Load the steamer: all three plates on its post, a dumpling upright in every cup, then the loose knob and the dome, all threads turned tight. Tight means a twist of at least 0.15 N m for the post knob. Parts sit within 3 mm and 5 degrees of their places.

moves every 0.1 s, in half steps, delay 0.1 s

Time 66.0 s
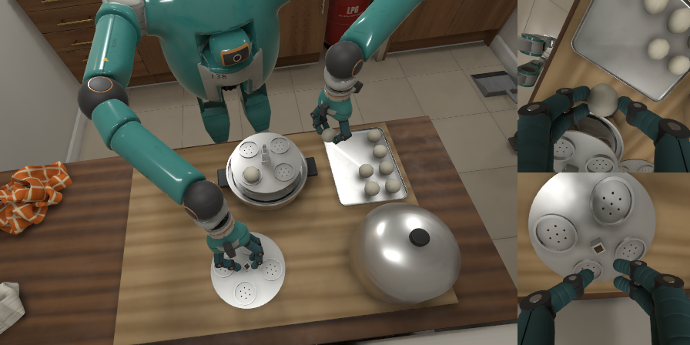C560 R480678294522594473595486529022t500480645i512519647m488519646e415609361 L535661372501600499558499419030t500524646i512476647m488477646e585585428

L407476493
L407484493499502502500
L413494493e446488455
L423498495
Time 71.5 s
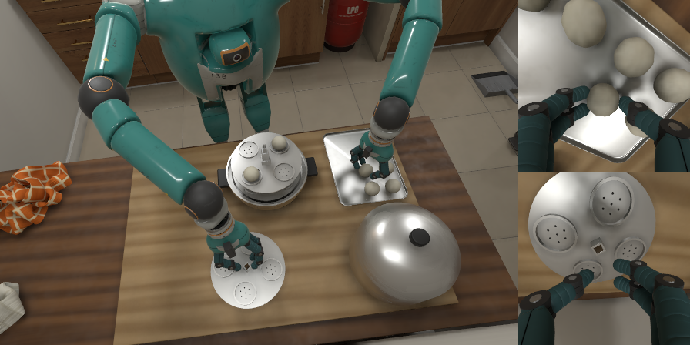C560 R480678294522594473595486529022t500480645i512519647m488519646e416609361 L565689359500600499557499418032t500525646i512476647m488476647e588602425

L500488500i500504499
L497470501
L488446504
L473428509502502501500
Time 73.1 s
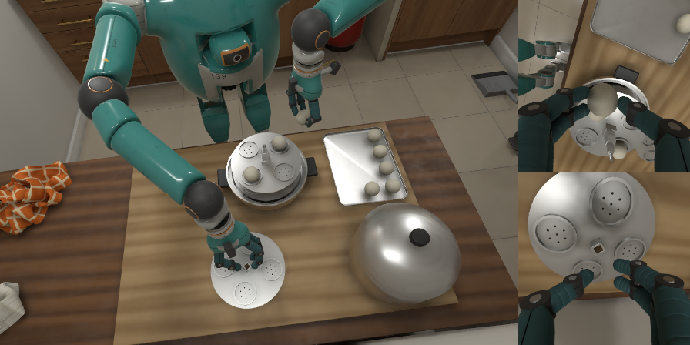C560 R480678294522594473595486529022t500480645i512519647m488519646e415609361 L514645377500600499539499408030t500524645i512476647m488476646e573577419

L399518486501512503500e427500439
L403532473500512500500
L416540462500510500500
L429538461499508502500
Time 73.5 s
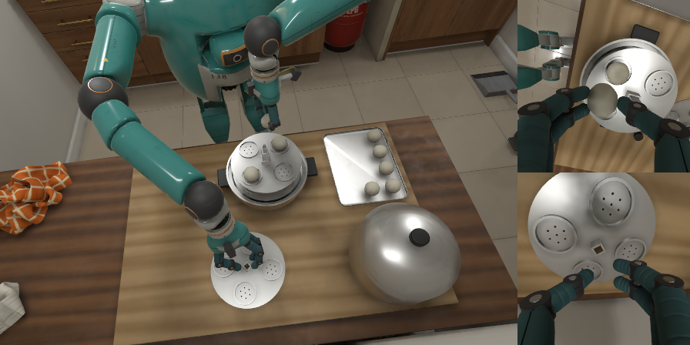C560 R480678294522594474595486529022t500480645i512519647m488519646e415610360 L495649375500600500531500405030t500524645i512476647m488476646e560577409

L449532471499506502500
L470520483499504502500
L488508491
L497502497
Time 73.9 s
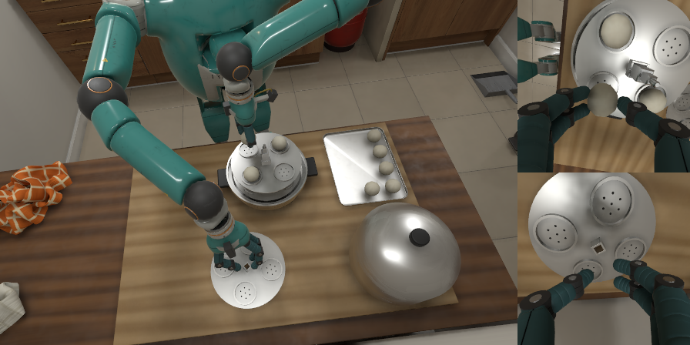C560 R480678294522594473595486529022t500480645i512519647m488519646e415609360 L483656369499600500527500404030t500524645i512476647m488476646e549582401

hold
hold
L499510502498500499500
L501522503
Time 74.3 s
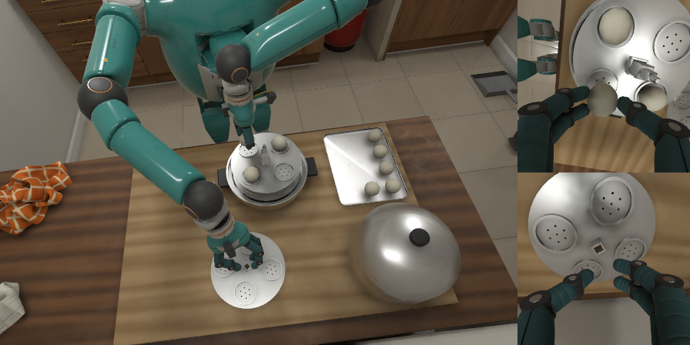C560 R480678294522594473595486529022t500480645i512519647m488519646e415609360 L483656368499600500527500404030t500523645i512476647m488476646e549582401

L500536504
L499542502t500498499
L499534502501500498500t500499500i500501500m500501500
L500520500t500501500i500499500m500499500
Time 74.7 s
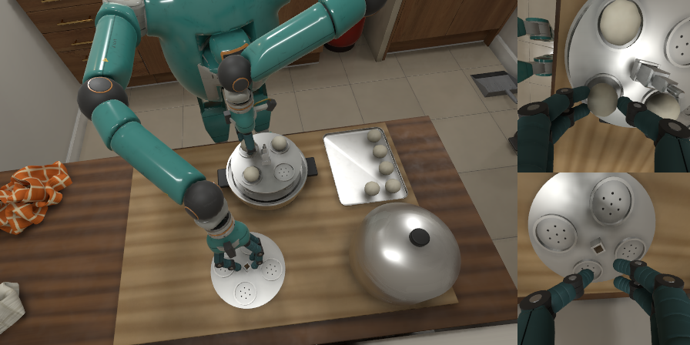C560 R481678294522594474595486529022t500480645i512519647m488519646e415609360 L483664369500600499527499404030t500524645i512476647m488476646e548586400

Lt500502500i500497500m500497500
Lt500503500i500497500m500496500
Lm500497500
L500500500t500502500m500499500
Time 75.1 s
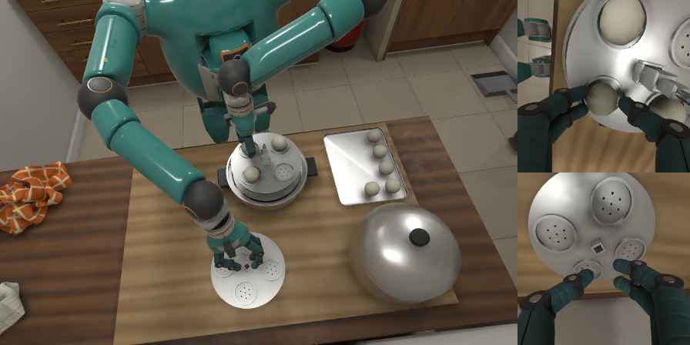C560 R480678294522594473595486529022t500480645i512519647m488519646e415609360 L483665369500600499527499404036t500527645i512474647m488473647e548587399

L500498500t500504500i500496500m500497500
L500486500t500505500i500496500m500496500
L500470500
L503448499500502500500
L507428498500504500500
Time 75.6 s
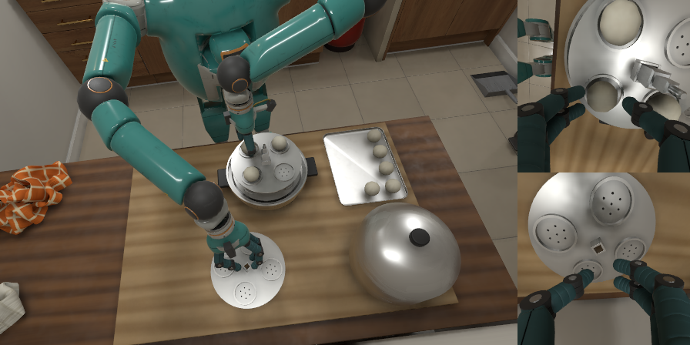C560 R480678294522594473595486529022t500480645i512519647m488519646e415609360 L483662369500600499527499404044t500531646i512470647m488470647e548585400

L526420493500506500500
L552426487500508500500
L578450480500510500500e550482533
L595474473500510500500e558496534
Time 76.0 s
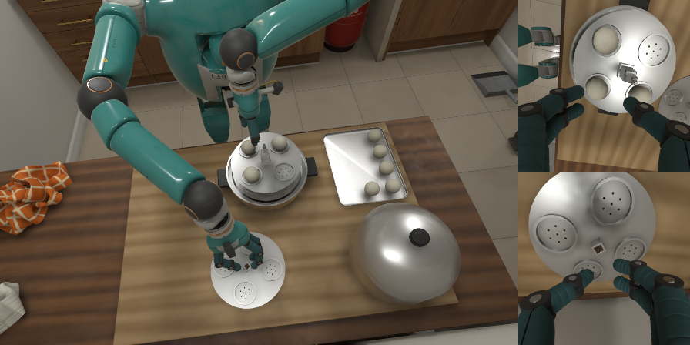C560 R480678294522594473595486529022t500480645i512519647m488519646e415609361 L491645367500600499521499402045t500532645i512470647m488469647e556578407

L605492470500510500500e560508533
L604500472500510500500
L604500472501510498500
L605500470501510498500
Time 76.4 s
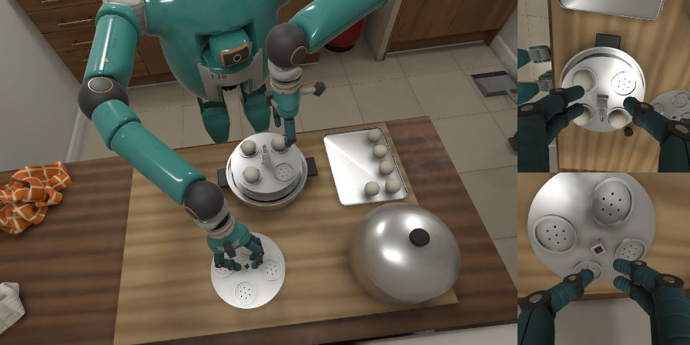C560 R481678294522594474595486529022t500480645i512519647m488519646e415609361 L510643361499600499515499401045t500532645i512470647m488469647e566580412

L604504472500510500500
L604510472500510500500
L600524473501510498500
L595542473501510498500
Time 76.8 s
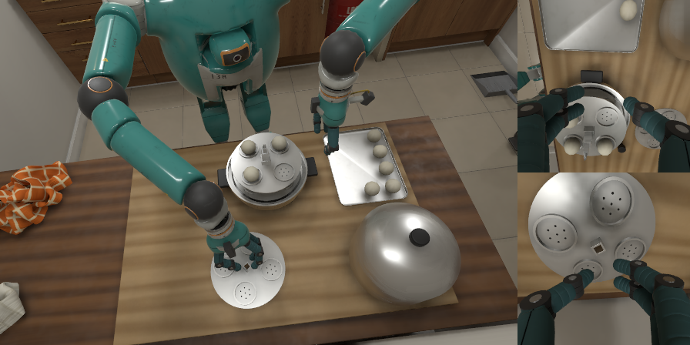C560 R480678294522594473595486530022t500480645i512519647m488519646e415609361 L536644354499600499506499400045t500532645i512470647m488469647e576585418

L584560476500510500500
L574572478498510499500
L571580481498510499500e513536500
L566582484500510500500
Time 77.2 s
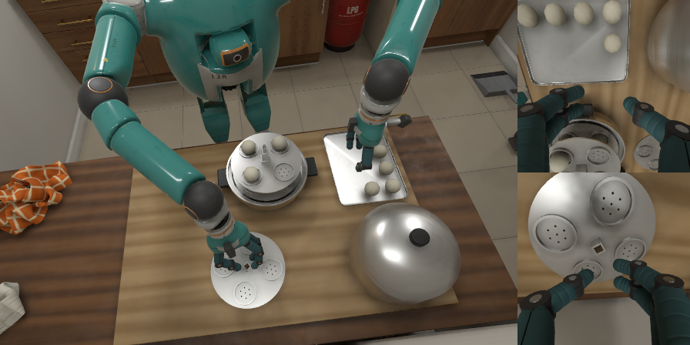C560 R480678294522594473595486529022t500480645i512519647m488519646e415609361 L551656349499600499500499400045t500532645i512470647m488469647e580592418

L557580485500510500500
L548576486498508499500
L531556490
L517536495500502500500
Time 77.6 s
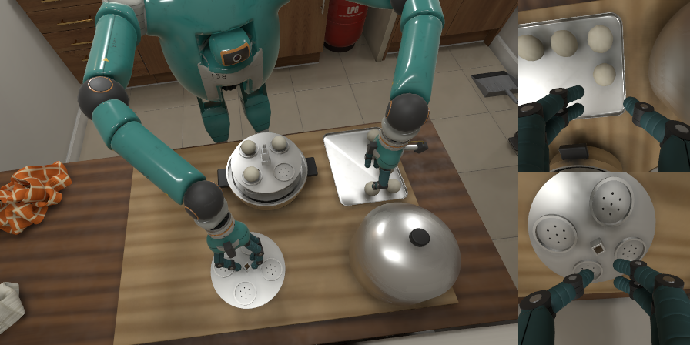C560 R481678294522594474595486529022t500480645i512519647m488519646e415609361 L565675345499600499492499400045t500532645i512470647m488469647e581603417

L505516498
L500504500
hold
hold
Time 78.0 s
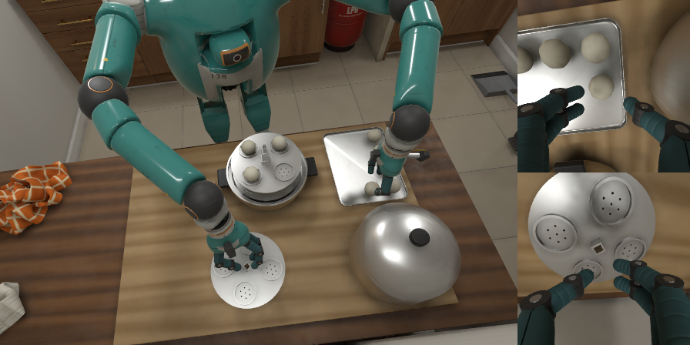C560 R480678294522594473595486529022t500480645i512519647m488519646e415609361 L566678344499600499492499400045t500532645i512470647m488469647e581604416

L499512502501500498500
L499526504
L499542504501498498500
L501546503t500496500i500505500m500504500
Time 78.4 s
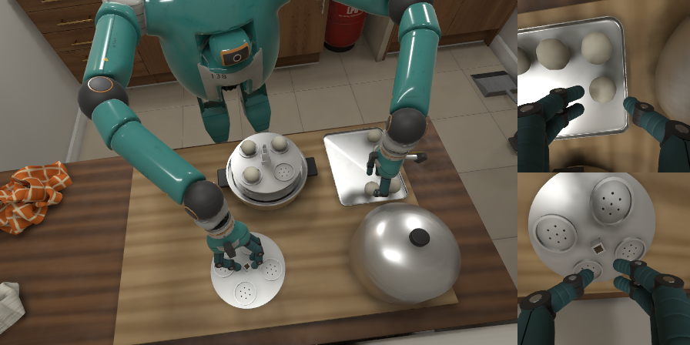C560 R480678294522594473595486529022t500480645i512519647m488519646e415609361 L566682345500600500492500400045t500532645i512470647m488469647e581605416

L502538501t500495500i500506500m500505500
L500524500t500495500m500505500
L500510500t500495500i500506500m500505500
Lt500495500i500506500m500505500
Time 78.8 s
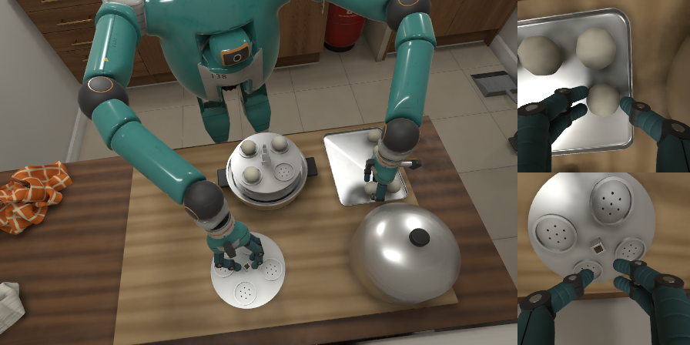C560 R481678294522594473595486529022t500480645i512519647m488519646e415609361 L566689345500600500493500400036t500527645i512475647m488474647e580609415

Lt500499500i500501500m500505500
Lt500499500i500502499m500501500
Lt500496498i500504498m500502499
Lt500495499i500504499m500501499
L500498500m500502499
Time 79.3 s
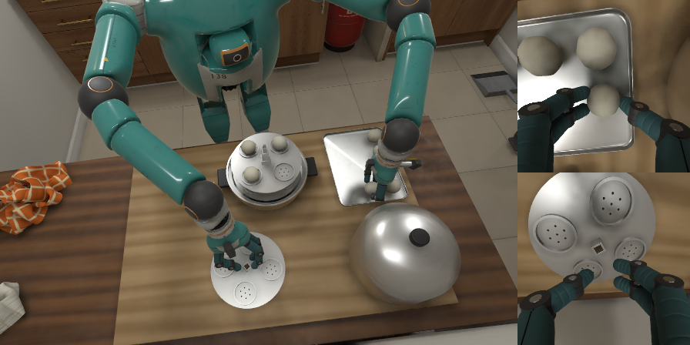C560 R480678294522594473595486529022t500480645i512519647m488519646e415609361 L567689345500600500493500400032t500526645i512477647m488476646e580609415

L500490500
L498476499
L492454499
L480438501
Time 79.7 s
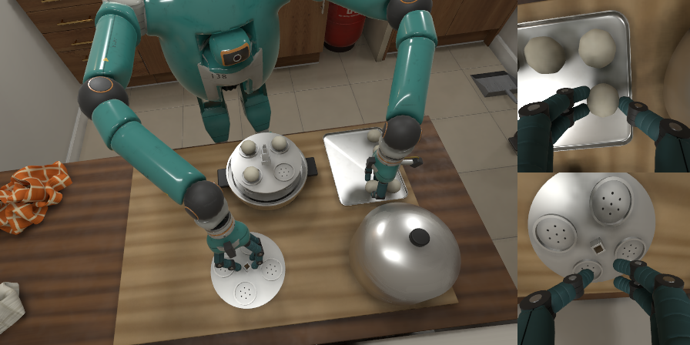C560 R481678294522594473595486530022t500480645i512519647m488519646e415609361 L566685345500600500493500400031t500525646i512477647m488476646e580608416

L456432503
L433436503
L420442502
L417448506500500500500e479462488
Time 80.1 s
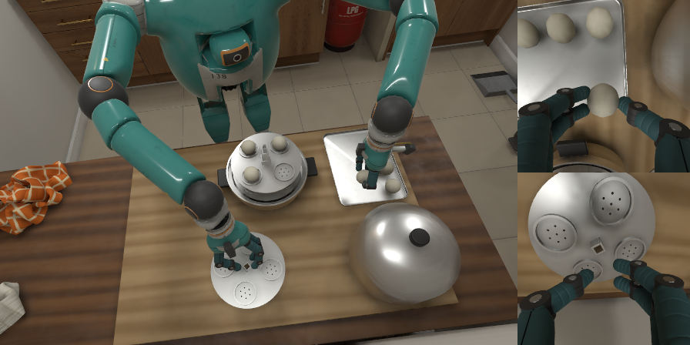C560 R480678294522594473595486529022t500480645i512519647m488519646e415609361 L555671346501600499493499400031t500525646i512477647m488476646e580601416

L415450505
L415452505
L411458505499502502500
L409466505
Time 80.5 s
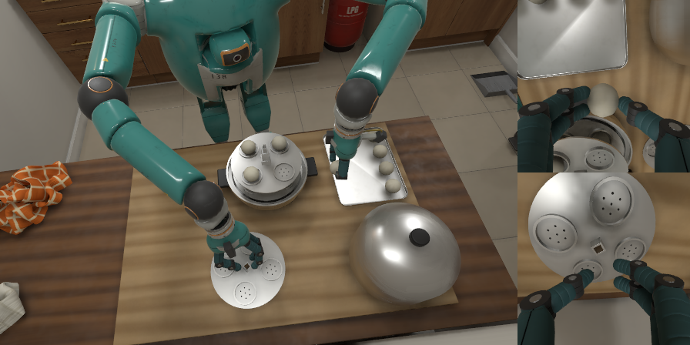C560 R480678294522594473595486529022t500480645i512519647m488519646e415609361 L534659348500600499492499400031t500525646i512477647m488476646e573592412

L406478506
L404484505
L411494505
L421498505
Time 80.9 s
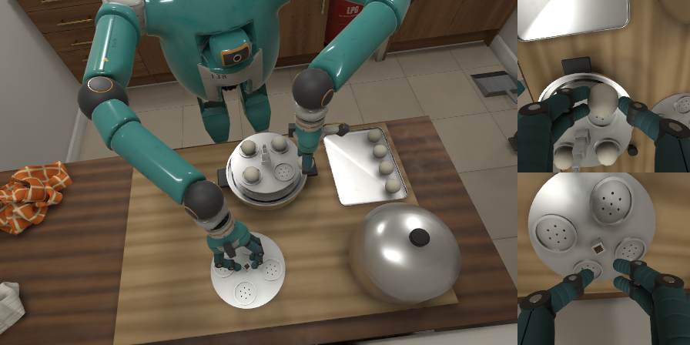C560 R480678294522594473595486529022t500480645i512519647m488519646e415609361 L516656349500600499492499400031t500525646i512477647m488476646e566590407

L444500503
L468500501
L485500501
hold
